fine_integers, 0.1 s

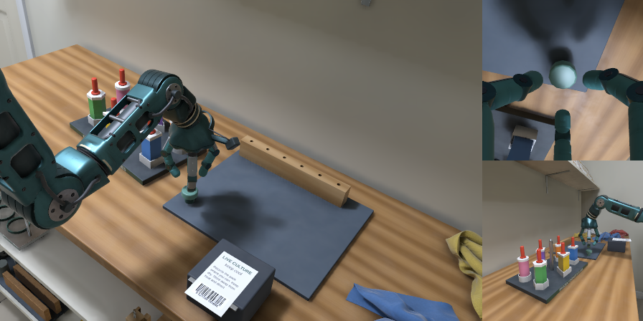R 499 -9 84, 0 0 -100, -96 28 0, 49, tips 0 -32 152, 28 16 152, -29 16 152. Base. Camera -79 -485 711, 68 41 -61, 58 -81 10
49913,-872,8382,18861,-25096,11,4866,0,-3222,15204,2831,1634,15208,-2856,1649,15233,0,0,0

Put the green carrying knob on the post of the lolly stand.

49913,-880,7162,18772,-25170,-4,4874,0,-3193,15202,2870,1635,15204,-2870,1641,15227,7,-1,-4
